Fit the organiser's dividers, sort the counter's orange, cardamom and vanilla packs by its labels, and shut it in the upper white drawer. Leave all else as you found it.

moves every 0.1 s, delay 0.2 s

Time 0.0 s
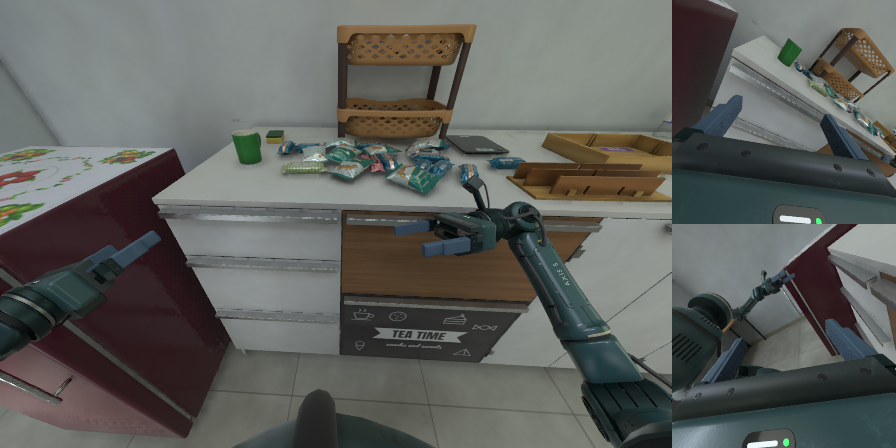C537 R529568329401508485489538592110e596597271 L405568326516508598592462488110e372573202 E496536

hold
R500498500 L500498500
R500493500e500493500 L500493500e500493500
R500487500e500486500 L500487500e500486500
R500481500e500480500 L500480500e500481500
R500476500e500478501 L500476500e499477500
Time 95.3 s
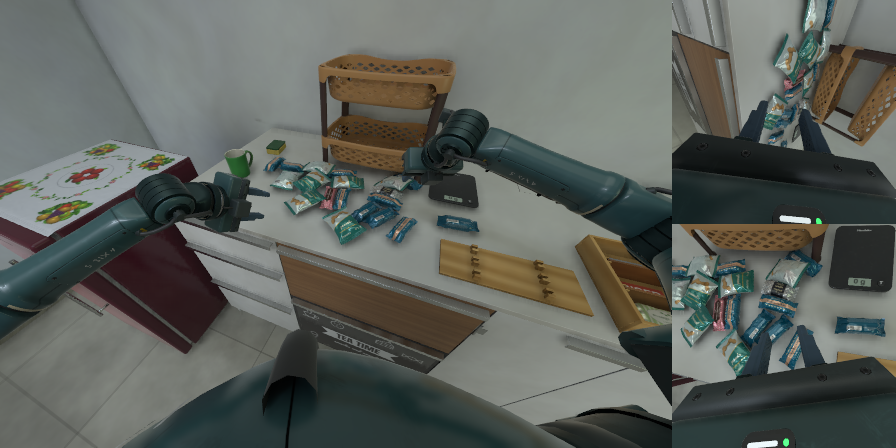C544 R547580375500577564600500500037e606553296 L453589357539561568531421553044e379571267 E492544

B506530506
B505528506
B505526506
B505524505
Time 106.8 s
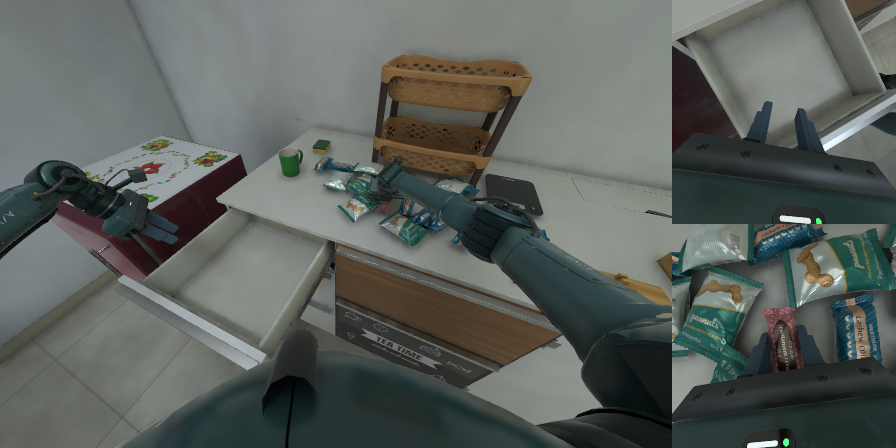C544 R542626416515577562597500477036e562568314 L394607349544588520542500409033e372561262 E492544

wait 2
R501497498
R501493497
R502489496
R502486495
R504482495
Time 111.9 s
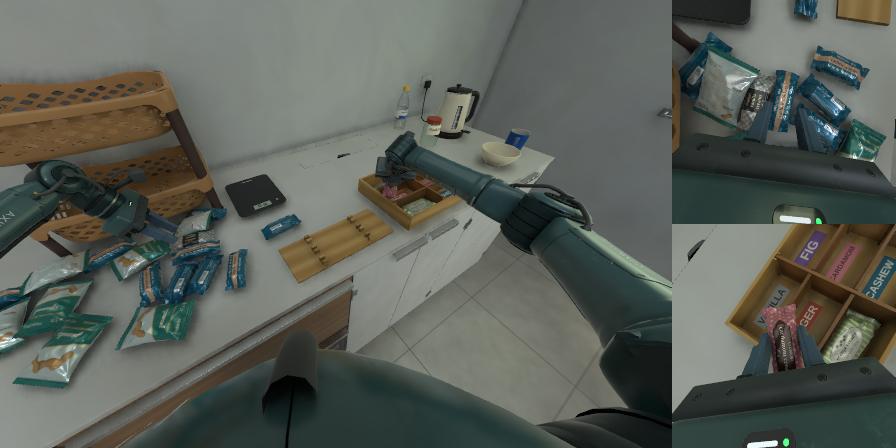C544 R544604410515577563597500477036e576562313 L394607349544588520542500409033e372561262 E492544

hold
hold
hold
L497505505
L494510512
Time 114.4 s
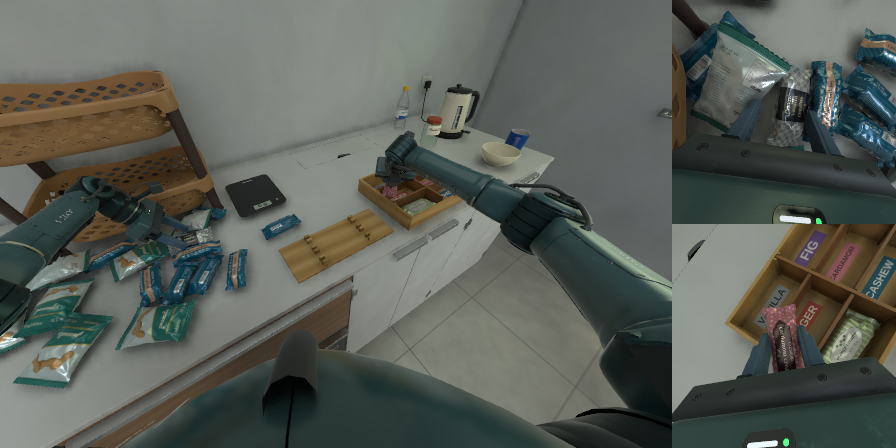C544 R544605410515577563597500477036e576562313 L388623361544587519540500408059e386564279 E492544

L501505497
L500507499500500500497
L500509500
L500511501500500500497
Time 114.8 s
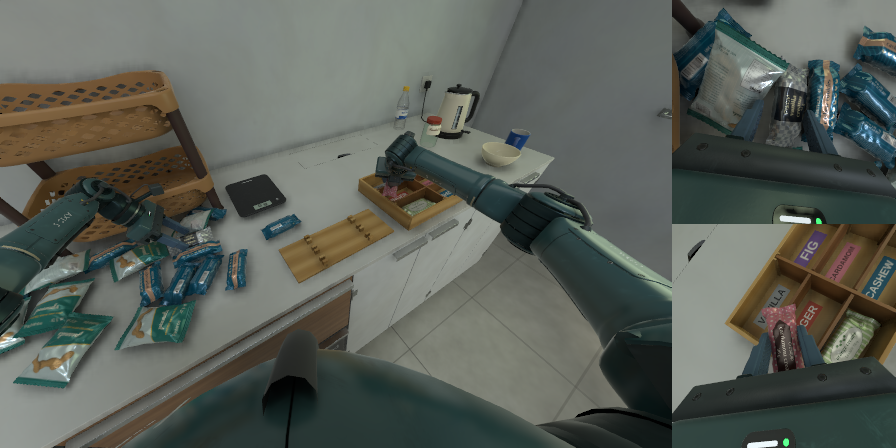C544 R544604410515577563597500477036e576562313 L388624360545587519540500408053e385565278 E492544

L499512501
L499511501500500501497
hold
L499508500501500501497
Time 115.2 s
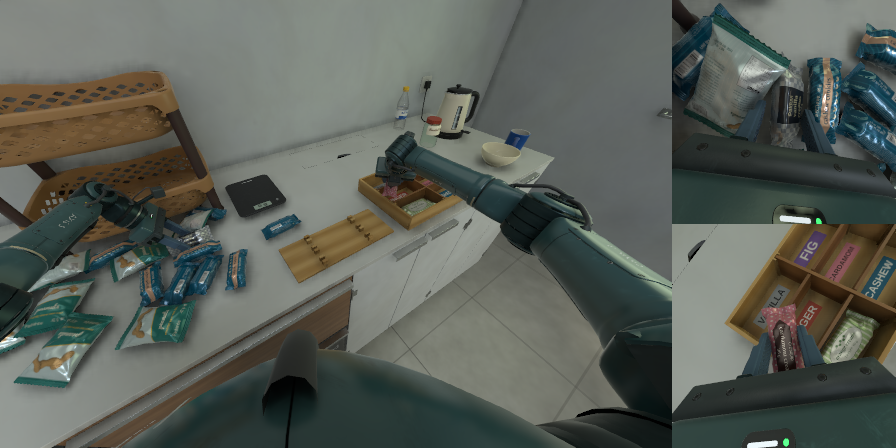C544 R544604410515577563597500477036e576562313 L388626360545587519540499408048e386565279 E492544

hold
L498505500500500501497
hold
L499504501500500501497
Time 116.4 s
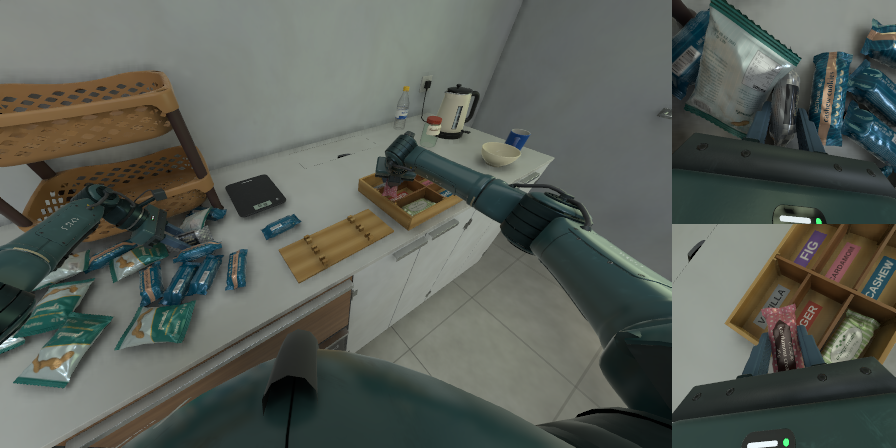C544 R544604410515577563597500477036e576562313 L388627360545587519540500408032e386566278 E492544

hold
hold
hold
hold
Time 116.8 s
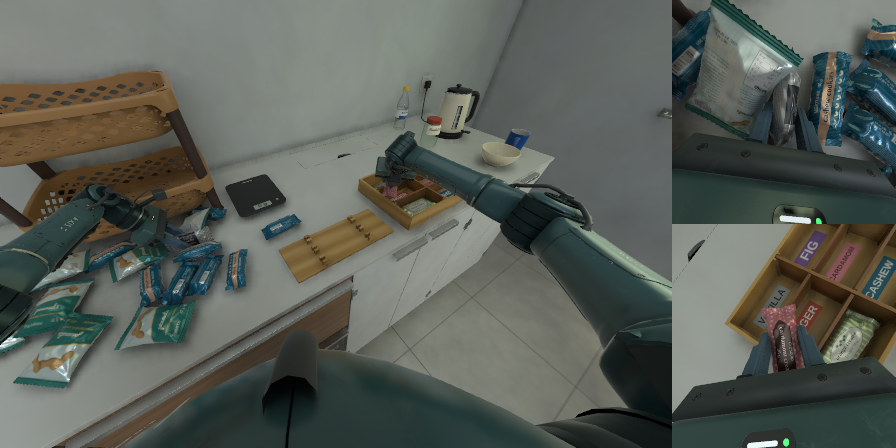C544 R544604410515577563597500477036e576562313 L388627360545587519540500408030e386566278 E492544

hold
hold
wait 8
L499501500501502501500
L499501500502505501500
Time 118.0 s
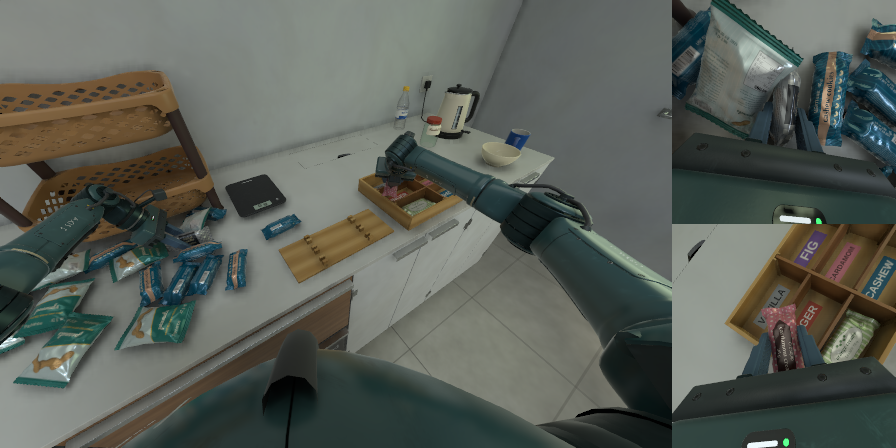C544 R544604410515577563597500477036e576562313 L388627360545587519540500408030e386566278 E492544

L499501499503507502500
L499500498504508502500
L499499498505509502500
L498497498505510502500
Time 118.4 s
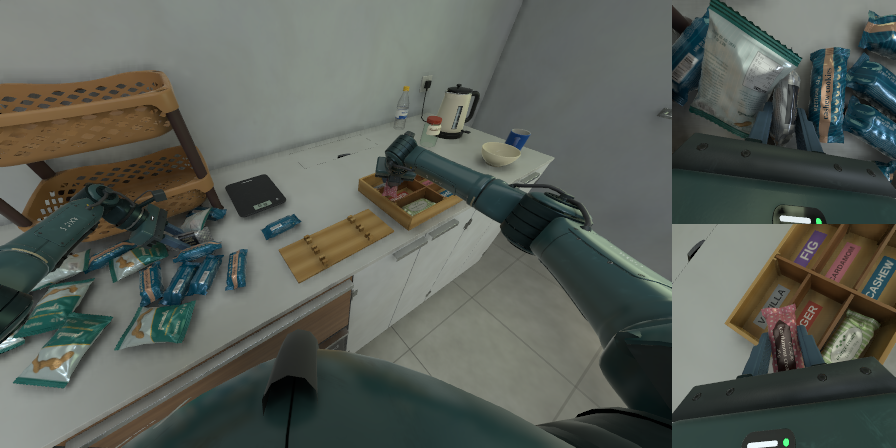C544 R544605410515577563597500477036e576562312 L388627359544587519531505405030e385566278 E492544

L497494496504508502500
L496489495503505502500
L496484494502503501500
L496480494
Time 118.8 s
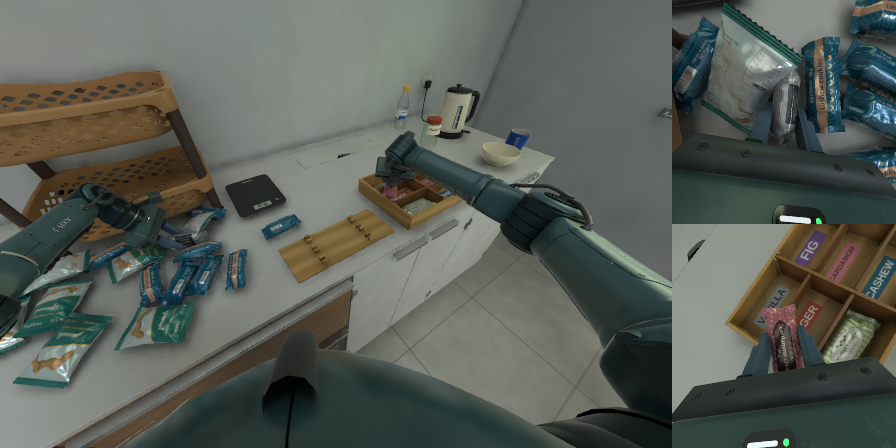C544 R544605410515577562597500477036e576562312 L387625357544588519521511403030e383566275 E492544

L497476495499500499500
L499474495499498499500
L500477496499498499500
L500483497499498499497
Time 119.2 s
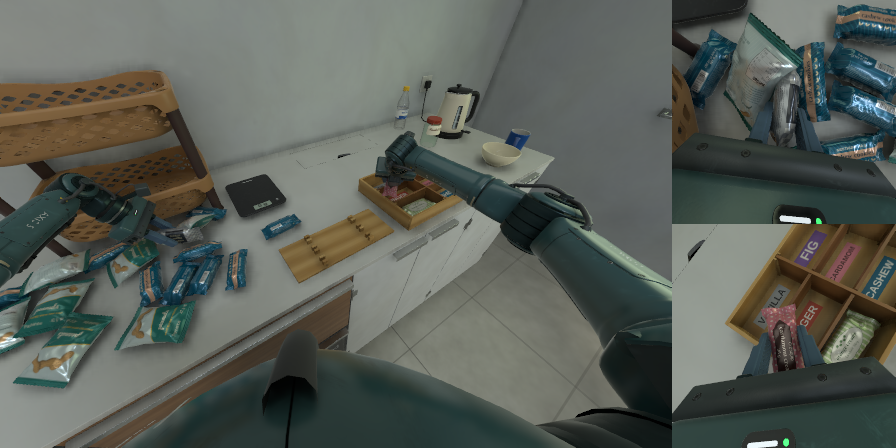C544 R544605410515577562597500477036e576562312 L386616355544588519520511403030e379563271 E492544

L500490499499499500508
L500497499500499500508
L500500499500500500500
hold
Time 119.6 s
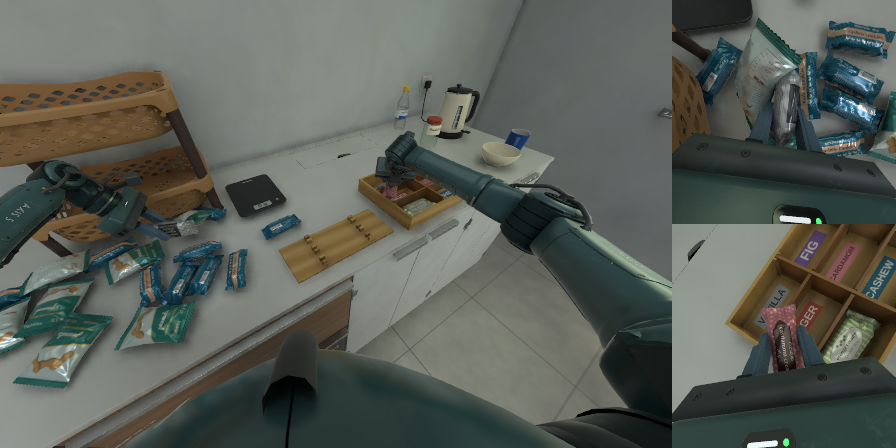C544 R544605410515577563597500477036e576562312 L386611355544588519522510403029e377561270 E492544

hold
hold
hold
hold
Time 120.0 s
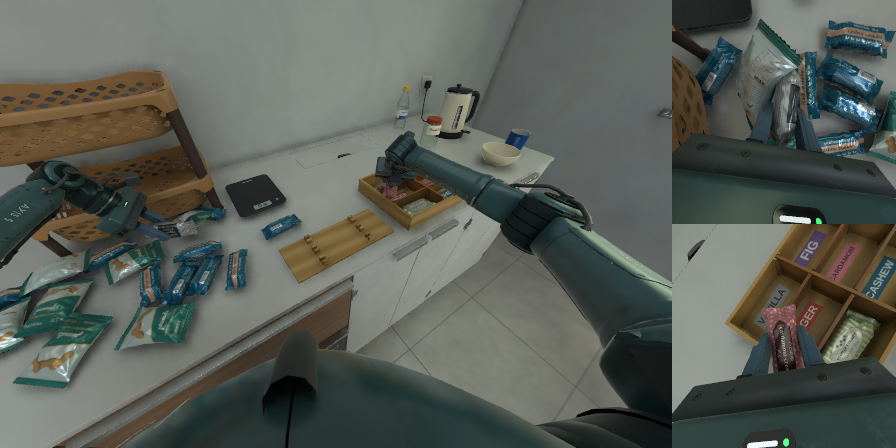C544 R544605410515577563597500477036e576562312 L386611354544588519522510403029e377561270 E492544

hold
hold
hold
hold
hold
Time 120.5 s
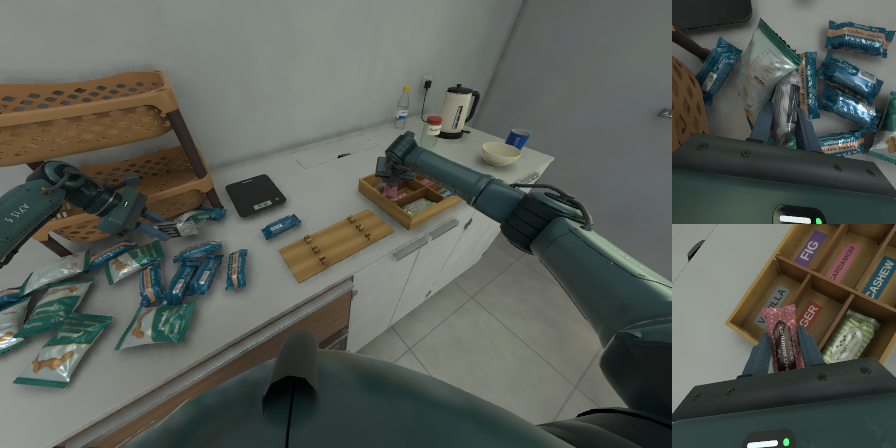C544 R544605410515577563597500477036e576562312 L386611354544588519522510403029e377561270 E492544

hold
hold
hold
hold
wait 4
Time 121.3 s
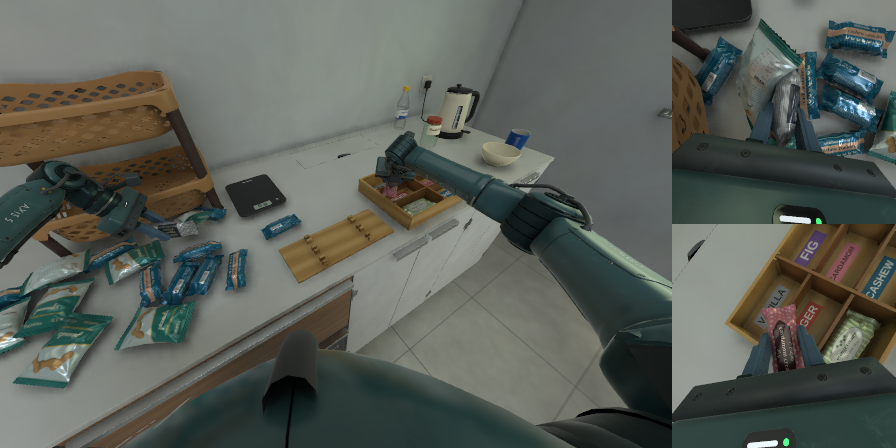C544 R544605410515577563597500477036e576562312 L386611354544588519522510403029e377561270 E492544

hold
hold
hold
hold
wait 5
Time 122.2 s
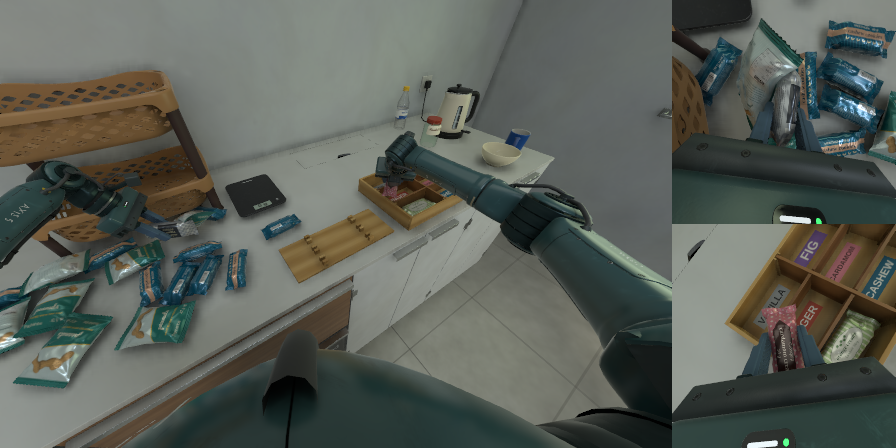C544 R544605410515577563597500477036e576562312 L386611354544588519522510403029e377561270 E492544

hold
hold
hold
hold
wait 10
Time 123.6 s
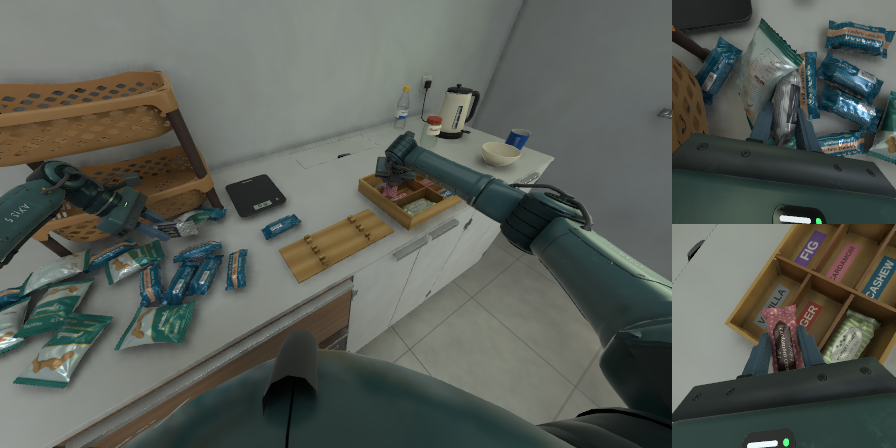C544 R544605410515577563597500477036e576562312 L386611354544588519522510403029e377561270 E492544

hold
hold
hold
hold
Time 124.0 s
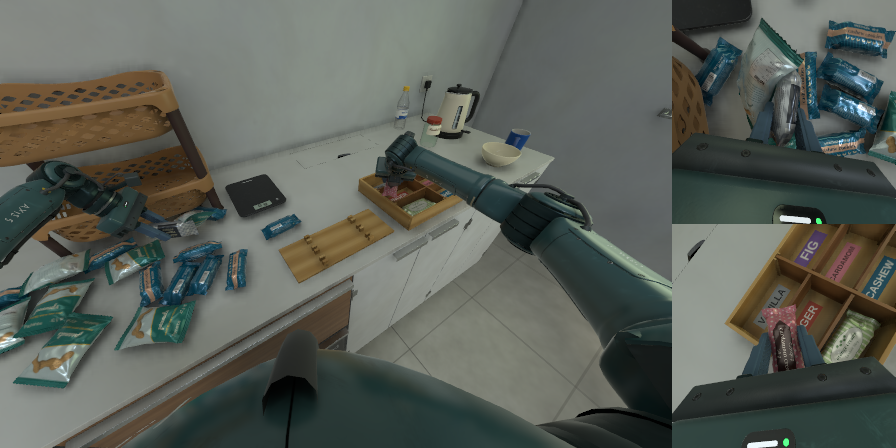C544 R544605410515577563597500477036e576562312 L386611354544588519522510403029e377561270 E492544

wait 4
L502500501499497499500
L505500502497494498500
L508501502496491498500
L510501503495489498500
L511501503494488497500
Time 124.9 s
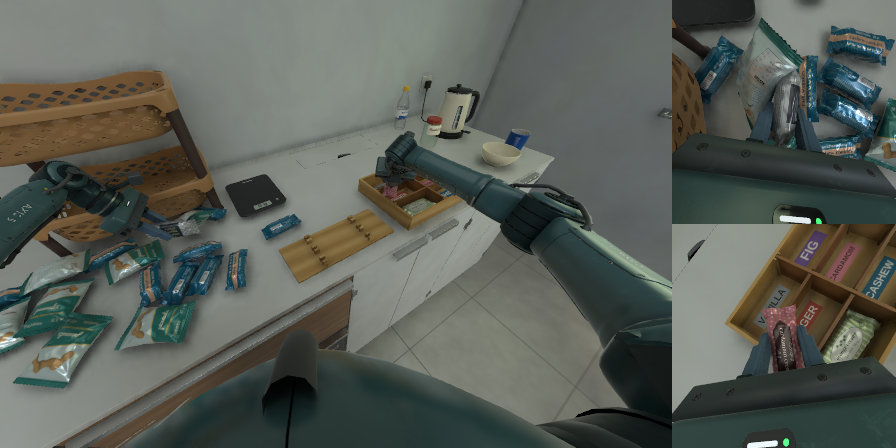C544 R544605410515577562597500477036e576562312 L387611355544587519530506405029e377561270 E492544

L511501503494488497500
L510502503494488498500
L508503502494490500500
L504505502494494505500
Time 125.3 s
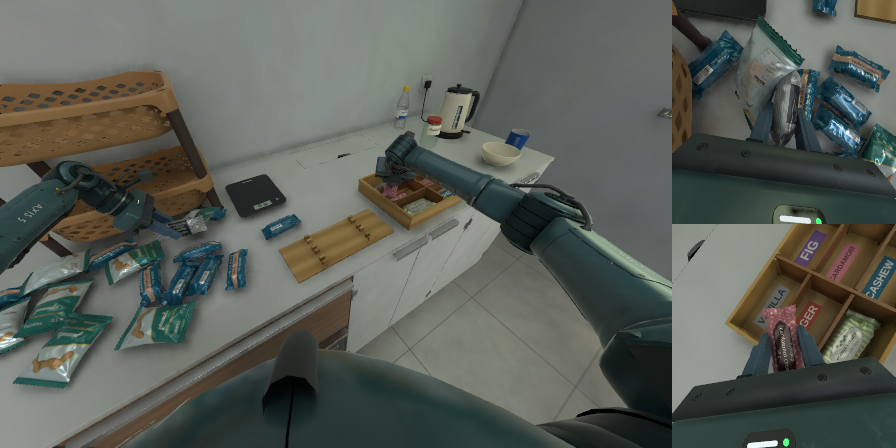C544 R544605410515577563597500477036e576562312 L392612356544588519546496411029e378562271 E492544

L500507501494498510500
L499507500494499513500
L498506500495500513500
L498504500495501513500
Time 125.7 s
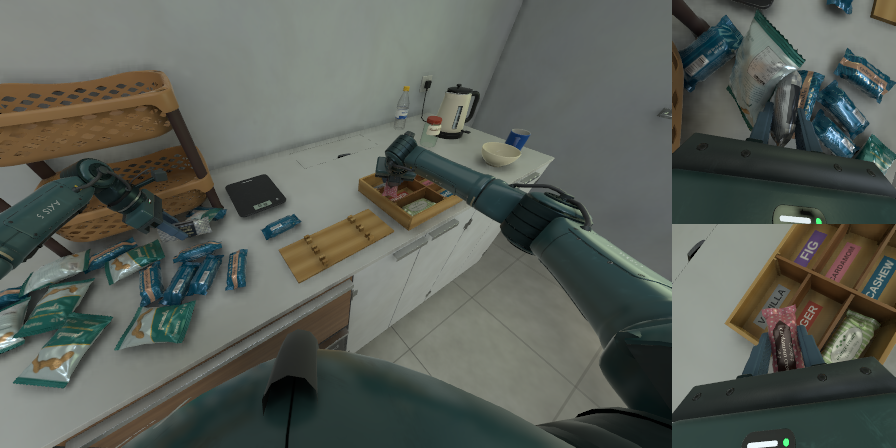C544 R544605410515577563597500477036e576562312 L393614357534593514551494414029e379561273 E492544

L498502500494501513500
L499500501494501513500
L498500501494501513500
L498499500494501513500
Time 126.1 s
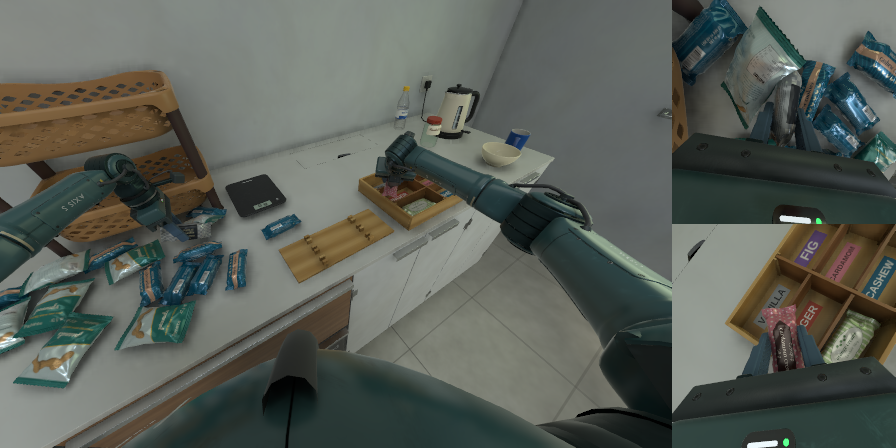C544 R544605410515577563597500477036e576562312 L392616357516599507551498414029e382559277 E492544

L498498500495501513500
L499499500496501510500
L499499500497501507500
L499500500498501504500
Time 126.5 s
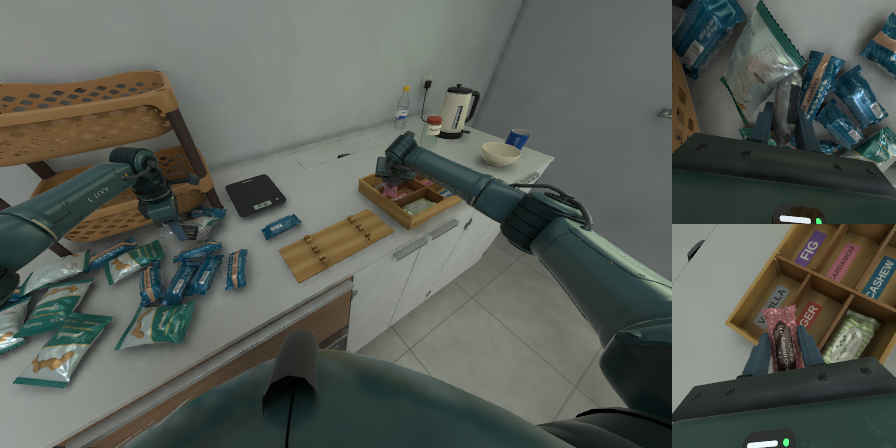C544 R544605410515577563597500477036e576562312 L391615357497600499550501413029e386557282 E492544

hold
hold
hold
hold
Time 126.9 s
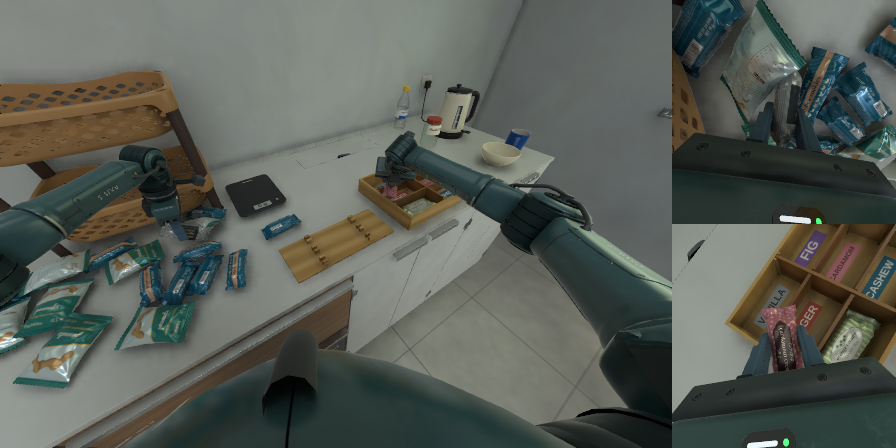C544 R544605410515577563597500477036e576562312 L391615357492600496549501413029e388556284 E492544

hold
hold
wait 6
L500499501499500503500
L500498502497500506500
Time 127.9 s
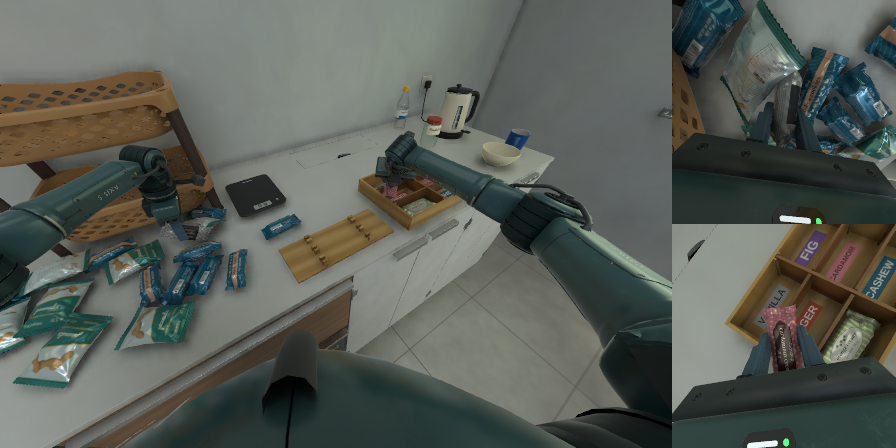C544 R544605410515577563597500477036e576562312 L391615357492600497549501413029e388556284 E492544

L501497503495500510500
L501496503495500512500
L501496504495501513500
L500496503494501513500
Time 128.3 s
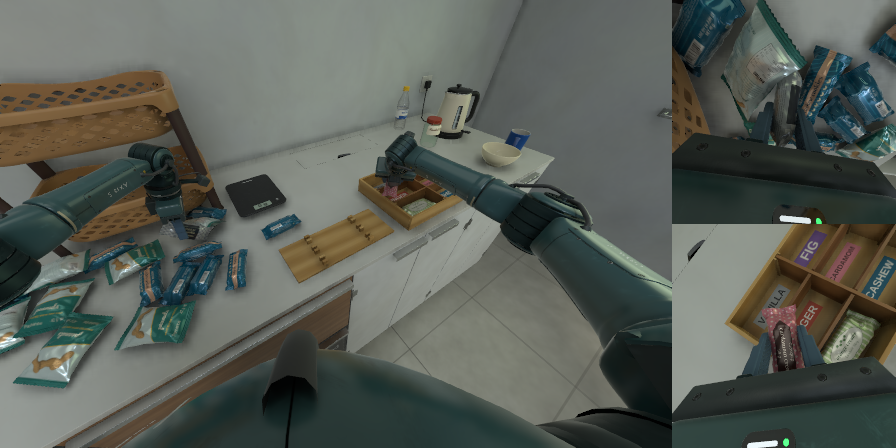C544 R544605410515577563597500477036e576562312 L391615358482598492549502413029e393555288 E492544

L498497501495501510500
L494498499497500507500
L490498496499500504500
L488499494
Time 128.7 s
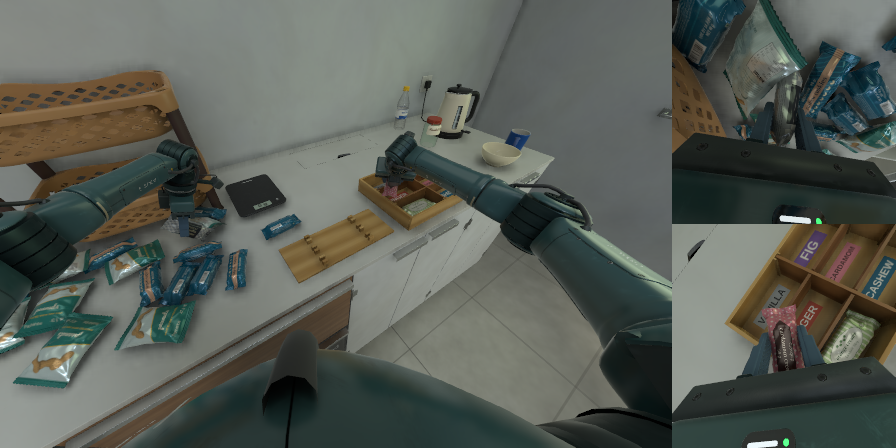C544 R544605410515577562597500477036e576562312 L391613359466593485547503412029e399554293 E492544

L489500493
L492500495
hold
L499500499
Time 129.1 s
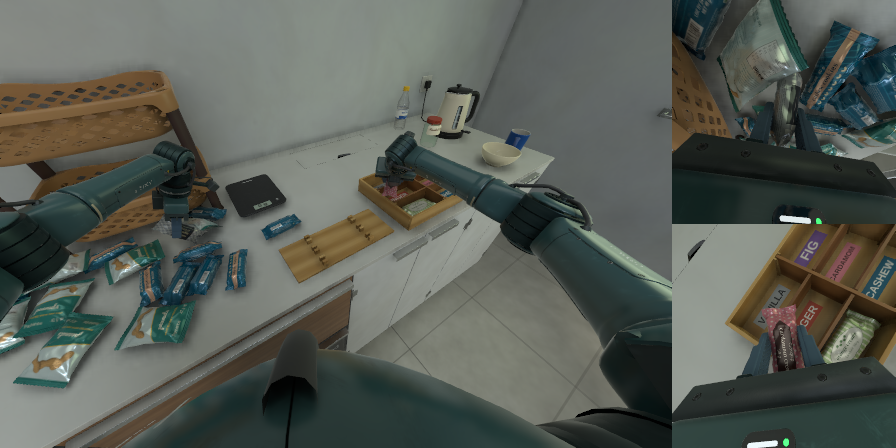C544 R544605410515577563597500477036e576562312 L386613357464592485547504412029e396554290 E492544

L500500500
hold
hold
hold
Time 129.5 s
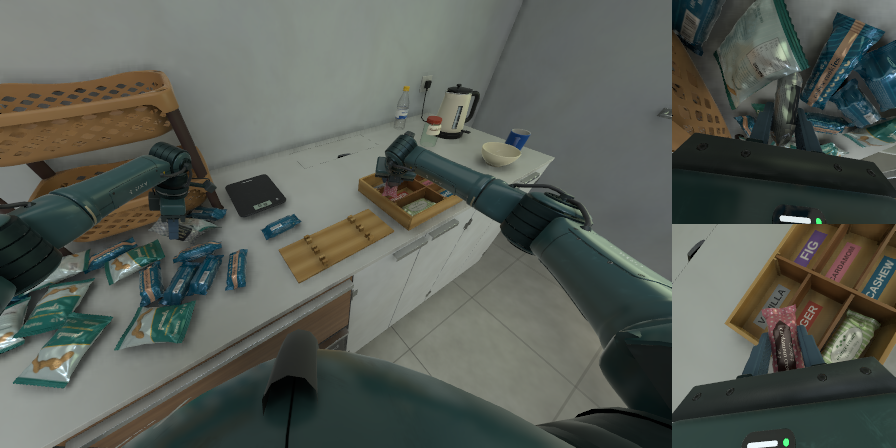C544 R544605410515577563597500477036e576562312 L386613356464592485547504412029e395554290 E492544

hold
hold
hold
hold
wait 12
